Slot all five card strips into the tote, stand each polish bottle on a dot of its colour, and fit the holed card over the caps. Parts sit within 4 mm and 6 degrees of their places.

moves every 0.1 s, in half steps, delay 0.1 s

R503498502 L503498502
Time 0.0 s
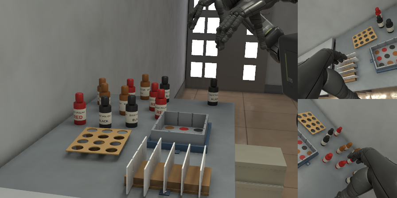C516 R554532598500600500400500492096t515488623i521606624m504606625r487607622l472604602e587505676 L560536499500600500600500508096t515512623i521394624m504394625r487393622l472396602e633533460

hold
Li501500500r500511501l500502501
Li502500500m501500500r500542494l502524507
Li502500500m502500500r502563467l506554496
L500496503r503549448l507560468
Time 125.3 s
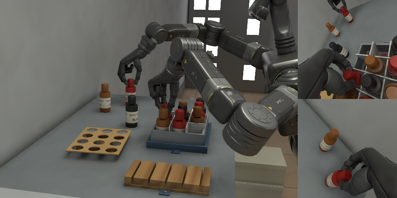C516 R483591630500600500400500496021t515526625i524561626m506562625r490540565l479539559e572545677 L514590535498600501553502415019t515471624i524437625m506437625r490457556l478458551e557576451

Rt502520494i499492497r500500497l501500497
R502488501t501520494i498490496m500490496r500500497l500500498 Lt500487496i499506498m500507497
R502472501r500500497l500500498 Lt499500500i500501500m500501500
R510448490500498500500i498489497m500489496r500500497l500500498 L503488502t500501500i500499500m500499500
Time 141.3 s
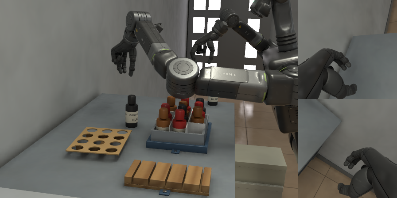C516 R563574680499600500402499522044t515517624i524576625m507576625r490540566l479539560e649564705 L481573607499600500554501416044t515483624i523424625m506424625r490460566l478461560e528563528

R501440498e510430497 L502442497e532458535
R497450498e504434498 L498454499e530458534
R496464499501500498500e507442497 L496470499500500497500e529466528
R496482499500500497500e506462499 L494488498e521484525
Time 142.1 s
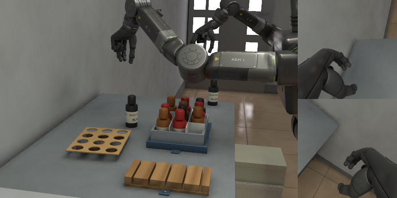C516 R563564680500600500402500522044t515517624i524576625m507576625r490540566l479539560e651550704 L480564608500600500554500416044t515483624i523424625m506424625r490460566l478461560e535555536

hold
B499502500
B496511500
B491525500
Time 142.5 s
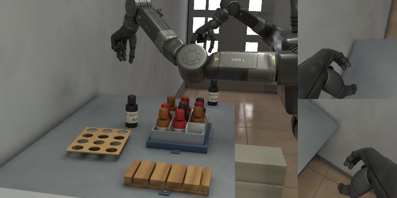C516 R563564679500600499402500522044t515517624i524576625m507576625r490540566l479539560e651550703 L481564606500600499554499416044t515483624i523424625m506424625r490460566l478461560e535555534

B485539500
B481550500
B479556500
B478557500
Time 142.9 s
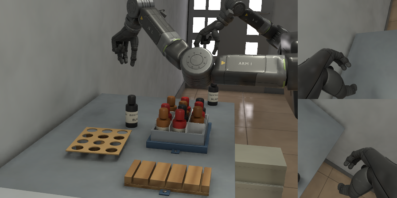C516 R566563658500600500402500522044t515517624i524576625m507576625r490540566l479539560e654550683 L483563585500600500554500416044t515483624i523424625m506424625r490460566l478461560e537556513

B480553500
B483545500
B488533500
B493519500
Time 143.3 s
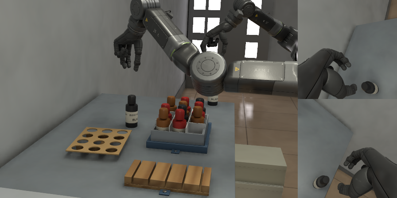C516 R569563638500600500402500522044t515517624i524576625m507576625r490540566l479539560e657550662 L486563565500600500554500416044t515483624i523424625m506424625r490460566l478461560e541555494

hold
hold
L501498506
hold
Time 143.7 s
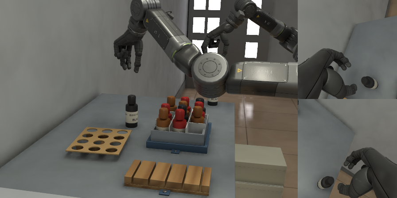C516 R569564638500600499402500522044t515517624i524576625m507576625r490540566l479539560e657550661 L486564565500600499554500416044t515483624i523424625m506424625r490460566l478461560e541555492

hold
hold
hold
hold
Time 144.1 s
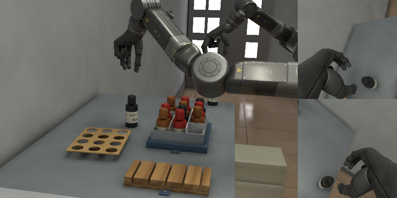C516 R569564637500600500402500522044t515517624i524576625m507576625r490540566l479539560e657550661 L486564564500600500554500416044t515483624i523424625m506424625r490460566l478461560e541555492

hold
hold
hold
L502514497t500497500i500502500m500503500
L502536497t500495500i500505500m500505500
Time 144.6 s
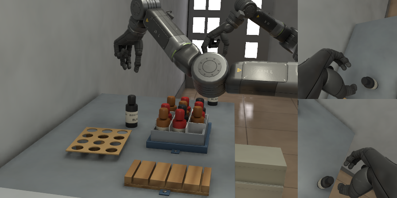C516 R569564637500600500402500522044t515517624i524576625m507576625r490540566l479539560e657550661 L486564564500600500554500416042t515482624i523424625m506425625r490460566l478461560e541555492

L503572500t500495500m500505500
L503592500t500495500i500505500m500505500
L503588500t500496500i500505500m500505500
L502566497t500496500i500505500m500505500
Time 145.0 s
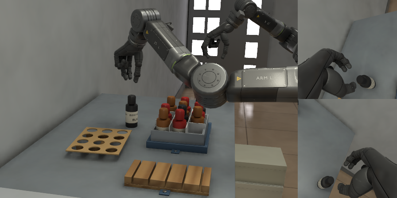C516 R569564637500600500402500522044t515517624i524576625m507576625r490540566l479539560e657550661 L487577564500600500554500416031t515477625i523430625m506431626r490460566l478461560e541567489

L502546497t500495500i500505500m500506500
L502542497t500495500i500505500m500506500
L501536498t500495500i500505500m500506500
L501530498t499498500i500505500m500503500
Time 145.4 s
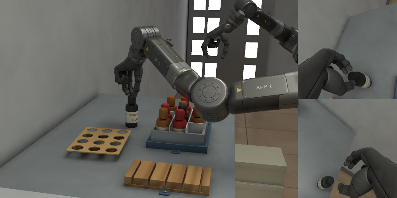C516 R569563637500600500402500522044t515517624i524576625m507576625r490540566l479539560e657550661 L487587564499600500554501416019t515472625i523437626m506438626r490460566l478461560e542572488

Lt500494498i500502499m500502499
Lt500490498m500503499r500500498l501499498
L500510497t501488497i499502499m500504498r500500497
Lt501488497i499504499r500500497l501500497
